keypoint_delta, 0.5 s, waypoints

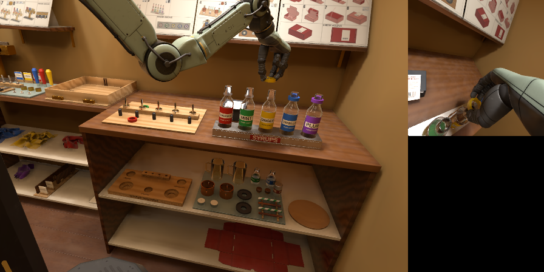R 255 178 886, 2 100 1, 88 -2 48, 32, tips 19 30 149, 31 78 150, 8 84 150, -14 52 67. Base. Camera 439, 2 45 89, 100 -4 0

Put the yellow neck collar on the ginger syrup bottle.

R516524487514500508488501493t501512497i499496499m500492498r500500500 B500500500
